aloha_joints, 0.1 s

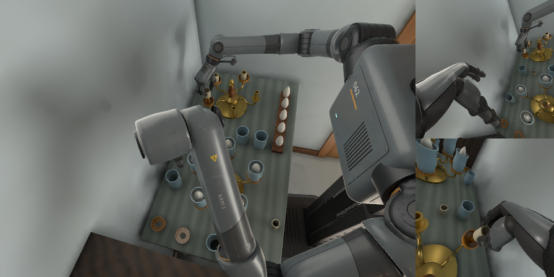R joints 7 54 -5 85 83 -64 -52, 532 -438 179, 0 1 -100, 70 72 1, 22, tips 17 27 124, 25 65 125, 6 66 124, -14 43 57. L joints 53 35 -22 114 65 -96 12, 559 48 524, 0 -1 -100, -62 78 -1, 96, tips 17 13 122, 29 -106 123, 6 -107 125, -13 -40 67. Torso joints 850. Base. Camera 394 319 1018, 12 -51 -86, -99 -9 -8
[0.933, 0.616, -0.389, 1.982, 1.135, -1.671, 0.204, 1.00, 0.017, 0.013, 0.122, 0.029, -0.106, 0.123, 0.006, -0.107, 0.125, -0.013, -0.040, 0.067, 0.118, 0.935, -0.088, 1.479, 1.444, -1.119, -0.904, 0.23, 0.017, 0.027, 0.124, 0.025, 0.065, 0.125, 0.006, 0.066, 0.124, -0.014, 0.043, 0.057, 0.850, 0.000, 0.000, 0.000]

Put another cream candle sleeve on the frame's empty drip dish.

[0.933, 0.616, -0.389, 1.982, 1.135, -1.671, 0.204, 1.00, 0.017, 0.013, 0.122, 0.029, -0.106, 0.123, 0.006, -0.107, 0.125, -0.013, -0.040, 0.067, 0.121, 0.927, -0.094, 1.468, 1.440, -1.113, -0.913, 0.08, 0.018, 0.042, 0.119, 0.024, 0.056, 0.122, 0.006, 0.059, 0.122, -0.013, 0.043, 0.056, 0.850, 0.000, 0.000, 0.000]
